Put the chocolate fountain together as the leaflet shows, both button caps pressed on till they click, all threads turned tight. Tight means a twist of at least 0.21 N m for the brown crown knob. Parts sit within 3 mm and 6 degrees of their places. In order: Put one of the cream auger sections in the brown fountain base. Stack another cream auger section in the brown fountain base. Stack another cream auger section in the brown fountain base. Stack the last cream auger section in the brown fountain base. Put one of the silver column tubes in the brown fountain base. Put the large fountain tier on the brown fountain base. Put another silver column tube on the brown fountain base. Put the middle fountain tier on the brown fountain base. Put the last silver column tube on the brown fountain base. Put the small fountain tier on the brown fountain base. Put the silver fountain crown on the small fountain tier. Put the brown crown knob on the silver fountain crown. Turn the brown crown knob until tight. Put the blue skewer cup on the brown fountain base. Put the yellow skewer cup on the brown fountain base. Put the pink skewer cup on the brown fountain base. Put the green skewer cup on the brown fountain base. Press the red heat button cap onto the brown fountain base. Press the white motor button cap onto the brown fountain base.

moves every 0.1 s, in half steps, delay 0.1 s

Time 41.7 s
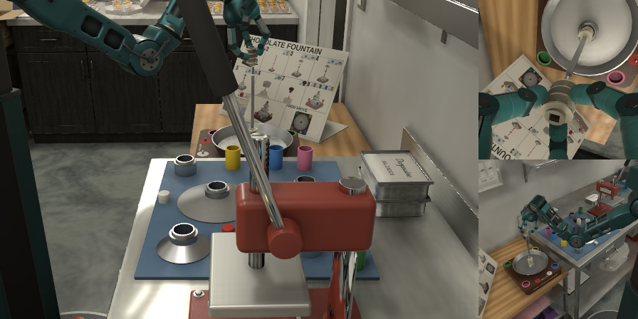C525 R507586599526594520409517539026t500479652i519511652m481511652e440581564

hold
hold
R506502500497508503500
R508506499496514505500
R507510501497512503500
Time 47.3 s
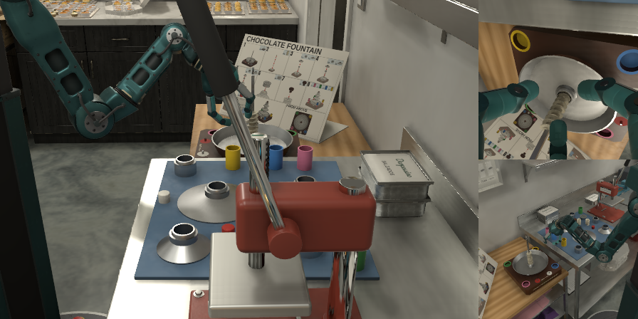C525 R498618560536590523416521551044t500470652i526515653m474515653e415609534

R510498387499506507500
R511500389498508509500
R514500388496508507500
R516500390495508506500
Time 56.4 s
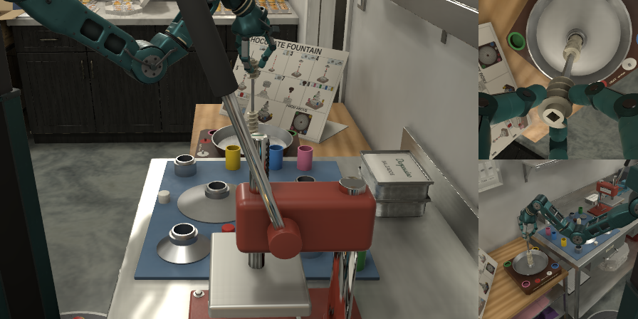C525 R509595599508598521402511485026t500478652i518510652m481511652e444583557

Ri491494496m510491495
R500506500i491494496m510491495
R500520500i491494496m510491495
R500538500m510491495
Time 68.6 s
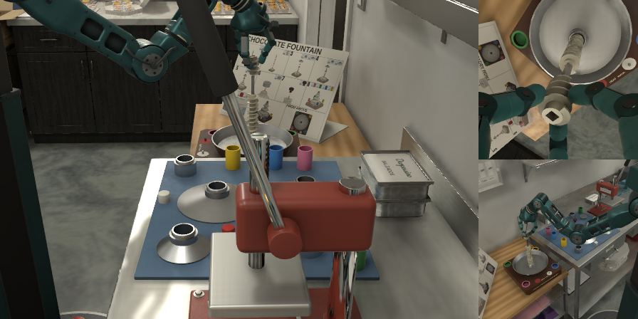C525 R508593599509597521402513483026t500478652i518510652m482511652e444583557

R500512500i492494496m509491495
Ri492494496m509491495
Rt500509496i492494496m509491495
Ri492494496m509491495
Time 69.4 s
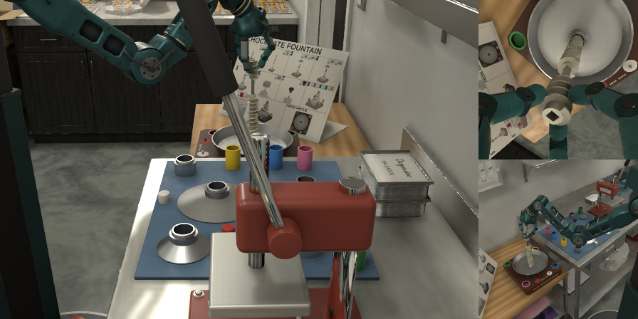C525 R508596599509597521402513483026t500478652i518510652m482511652e443584556

R498544499t500509496i492494496m509491495
R500540500i492494496m509491495
R501530498i492494496m509491495
R501518498t500508497i492494496m509491495
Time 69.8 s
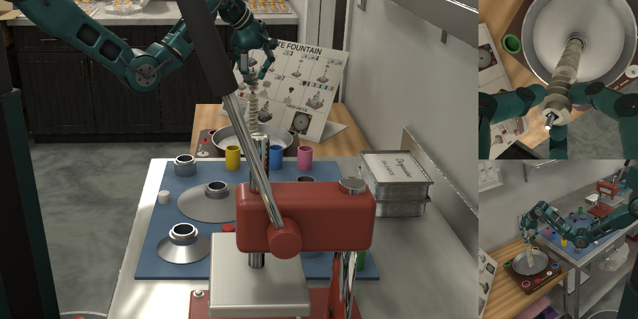C525 R508605599509597521402513483026t500478652i518510652m482511652e440588554

Ri492494496m509491495
R498502499i492494496m509491495
Rt500509496i492494496m509490495
Ri492494496m509490495
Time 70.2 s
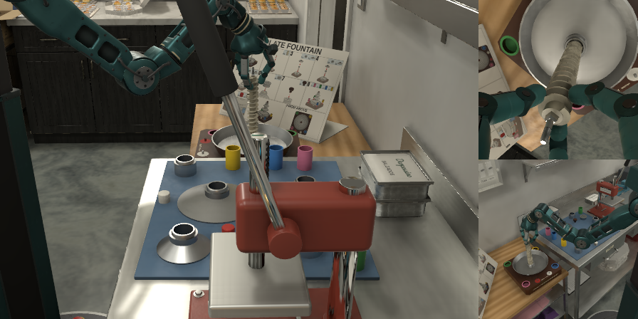C525 R508607599509597521402513483026t500478652i518510652m482511652e439589554

Rt500505498i496497498m505495498
R498500499500502500500t500500501i499500500m501500500
Rt500499500i501500500m499500500
Rt500498500i502501500m499501500
Rt500498499m498501499
Rt500497500i503502500m498501500
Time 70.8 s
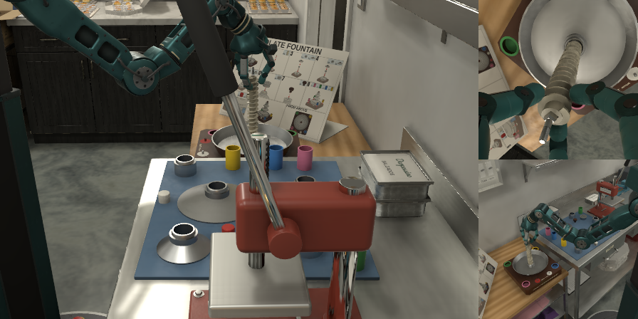C525 R508607599509597521402513484031t500475652i519511652m480512653e439589554

Rt500494500i506504500m494503500
Rt500496500
Rt500497500
R502492501t500498500i503502500m497502500
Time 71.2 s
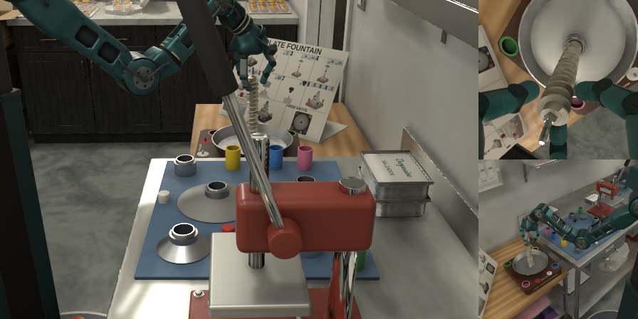C525 R508607599509597521402513484042t500470652i525514652m474515653e439589554

R502474501t500493500i507504500m493504500
R500458497t500488500i511506500m490506500
R499460489t500490500
R499470473500502500500
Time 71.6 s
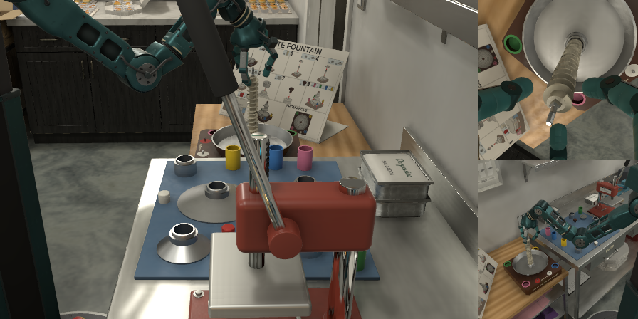C525 R508600598510597521402513484062t500460652i534520652m466520653e441586555

R498486441500506500500
R497496411500512500500
R496504394503516500500
R496504388503520500500
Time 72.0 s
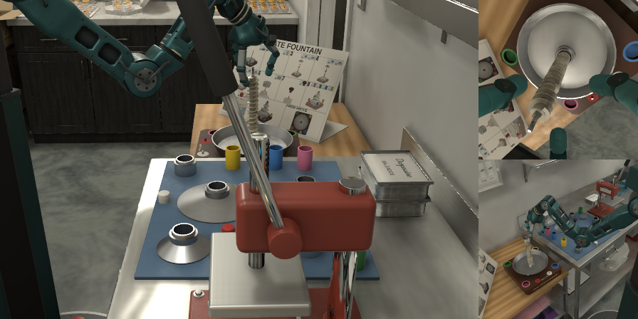C525 R508598585511597521401513490067t500458652i536521652m464521653e441589550

R496508385503520500500
R496510385501522498500
R496512385500522500500
R496514385503524500500
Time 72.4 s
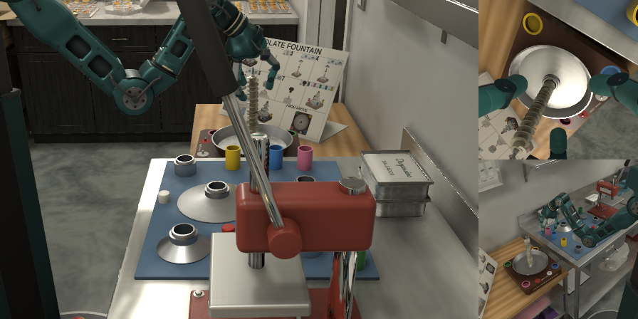C525 R507600558516597521401515507067t500458652i536521652m464521653e438597535

R496516385503524500500
R496516385501526498500
R496516388501526498500
R496520388501526498500
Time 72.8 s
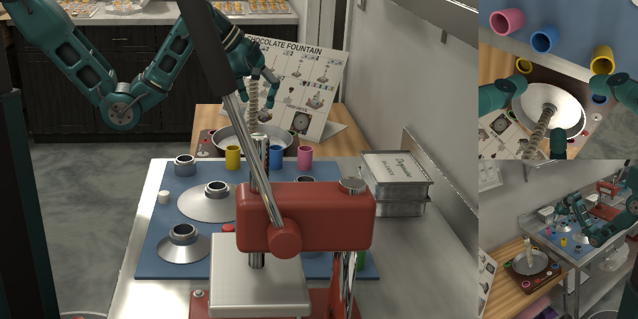C525 R506604534520596520405515526067t500458652i536521652m464521653e434601524

R496522388501526498500
R496522388501528498500
R496524388501528498500
R496524388503528497500
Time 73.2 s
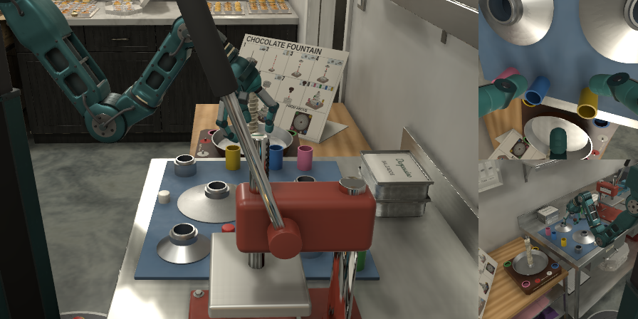C525 R505608514525595517410515542067t500458652i536521652m464521653e431603517

R494526390503528497500
R494528390500528497500
R494528390500526497500
R494528390500526497500
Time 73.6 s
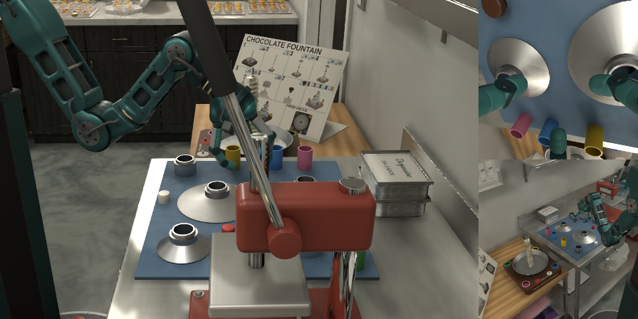C525 R504614487530594513422516561067t500458652i536521652m464521653e425604508

R496526388500526497500
R496524388500526497500
R496520388500524497500
R496518391500522497500
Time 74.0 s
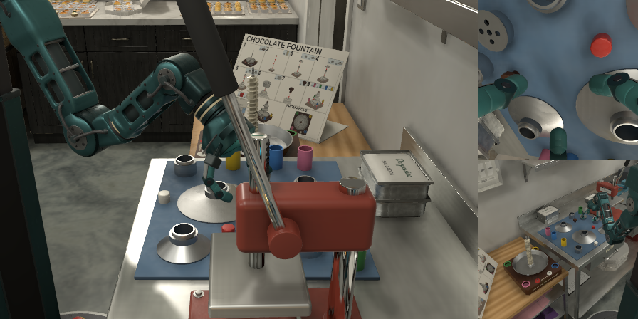C525 R504619464534594508435517574067t500458652i536521652m464521653e424603500

R495514398498518499500
R496510415498514499500
R497506445498510499500
R499502470
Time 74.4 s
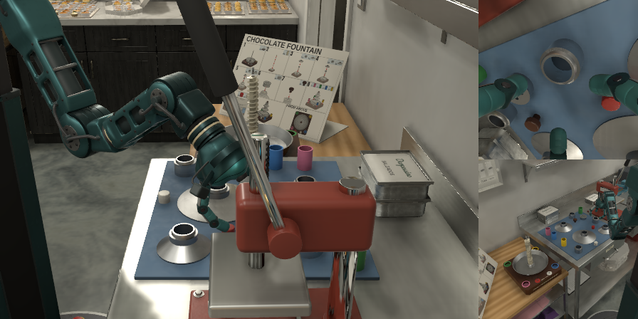C525 R503622446535594505443517580067t500458652i536521652m464521653e425600493

R499500489498502499500
hold
R500500500
hold
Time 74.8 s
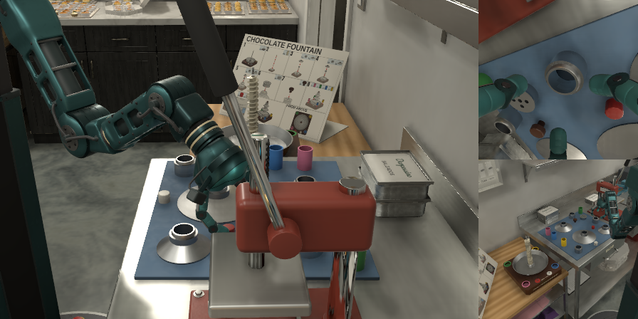C525 R503622444536593504444518581067t500458652i536521652m464521653e425600492

R500504500
R502516501
R503530500
R503538500
R502542501
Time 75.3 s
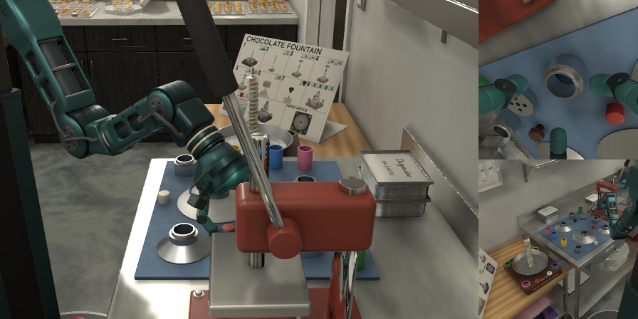C525 R503625444535593504444518581067t500458652i536521652m464521653e425601493

R500542500
R500538500
R500528500
R499520502
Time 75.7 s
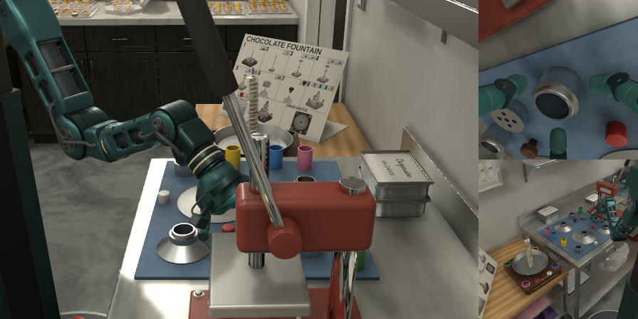C525 R503633444535593504444518581067t500458652i536521652m464521653e423602494

hold
hold
hold
Rt500504500i498499501m504498500
Rt500505500i497498501m505497500
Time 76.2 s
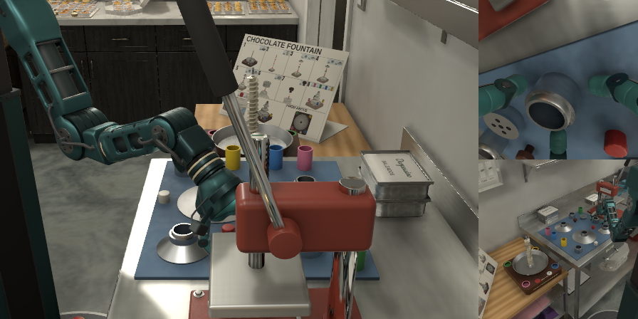C525 R503635444535593504444518581066t500458652i535520652m464521653e422603495

hold
Rt500505500i496498500m505497500
Rt500501500i496498500m505497500
Rt500499500i496498500m500500499
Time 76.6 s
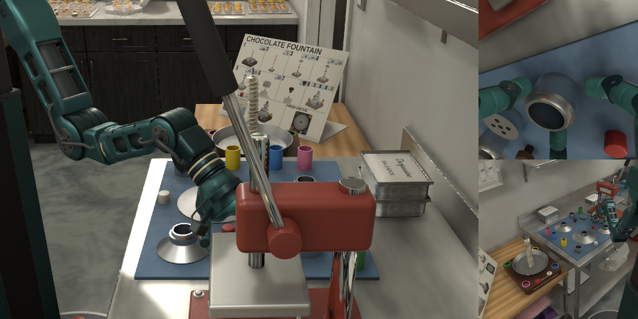C525 R503636444535593504444518581056t500463653i531518652m468518653e422603495

Rt500499500i496498500m500500499
Ri496498500
Ri496498500
Ri496498500
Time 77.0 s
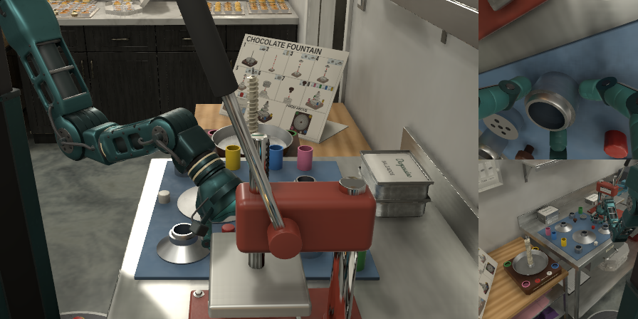C525 R503636444535593504444518581053t500462653i527515652m468518652e422603495

Ri496498500
Ri496498500
Ri496498500
Rt500502500i498499500m501499500
